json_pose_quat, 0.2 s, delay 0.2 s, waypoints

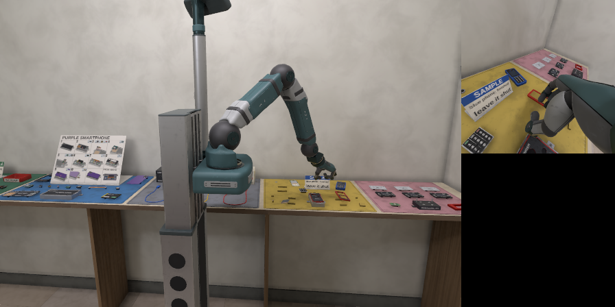R 490 410 942, -9 42 -90, 98 18 -1, 14, tips 17 27 106, 18 67 107, 7 44 74. Base. Camera 209 -1070 1405, -12 97 -22, 99 12 -1
{"arm": {"position": [0.490, 0.410, 0.942], "rotation": [0.173, -0.625, -0.749, -0.136], "gripper": 0.014, "thumb": [0.017, 0.027, 0.106], "index": [0.018, 0.067, 0.107], "middle": [0.007, 0.044, 0.074]}, "base": [0.000, 0.000, 0.000]}

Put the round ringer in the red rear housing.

{"arm": {"position": [0.490, 0.491, 0.952], "rotation": [0.123, -0.530, -0.835, -0.085], "gripper": 0.004, "thumb": [0.018, 0.035, 0.102], "index": [0.019, 0.055, 0.103], "middle": [0.007, 0.043, 0.072]}, "base": [0.001, 0.000, 0.000]}
